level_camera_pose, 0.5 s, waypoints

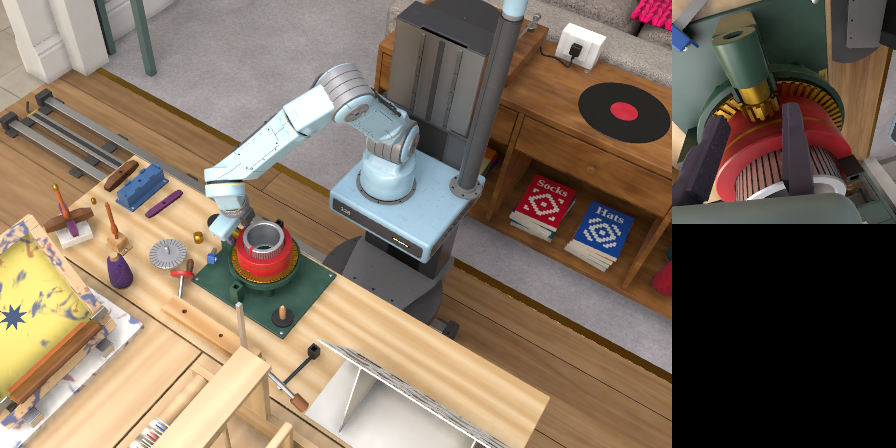R -173 1301 1056, 12 97 19, 55 -22 81, 44. Base. Camera 1423, 3 77 63, 100 -4 0
R457825514512597519555478581044 B500500500

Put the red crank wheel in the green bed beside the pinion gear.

R455821513514597519557477578044
